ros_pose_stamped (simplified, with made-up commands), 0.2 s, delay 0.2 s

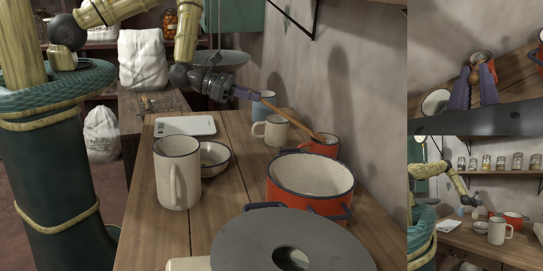R 296 -542 199, 43 -87 -22, -90 -44 -3, 12. Camera -470 -1008 508, 68 59 -44, 65 -76 -2
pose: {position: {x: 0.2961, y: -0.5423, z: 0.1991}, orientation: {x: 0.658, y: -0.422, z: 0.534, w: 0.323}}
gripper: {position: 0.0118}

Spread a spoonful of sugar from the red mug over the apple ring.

pose: {position: {x: 0.2895, y: -0.5297, z: 0.1943}, orientation: {x: 0.642, y: -0.411, z: 0.553, w: 0.335}}
gripper: {position: 0.0023}
